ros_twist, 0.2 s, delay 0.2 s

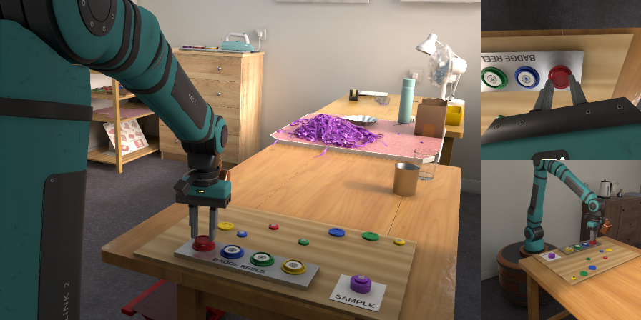R 668 -11 54, 0 0 -100, 0 100 0, 30. Camera -244 -292 508, 94 21 -29, 22 -97 3

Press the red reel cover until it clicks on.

twist: {linear: {x: -0.004, y: 0.000, z: -0.035}, angular: {x: 0.00, y: 0.00, z: 0.00}}
gripper: {position: 0.022}
